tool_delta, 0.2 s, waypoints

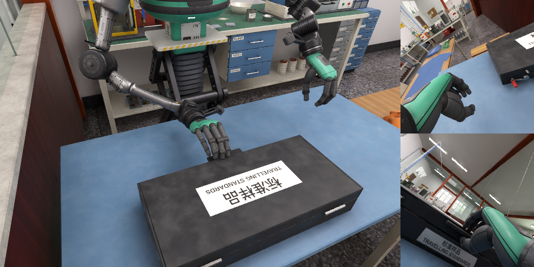R 64 466 510, 34 51 -79, 21 -86 -47, 20, tips 14 29 125, 21 64 125, 4 64 126, -13 65 121, -27 67 109. L 357 407 709, -8 99 -10, -64 2 77, 25, tips 15 -27 124, 21 -67 126, 4 -67 125, -13 -67 122, -28 -69 109. Base. Camera 546, 0 61 79, 100 -1 0

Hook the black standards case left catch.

R500498501500500500498t500500500i500498499m500497498r500500500l500500500 L510502504501503486500t500500500i500501499m500500500r500500500l500501500
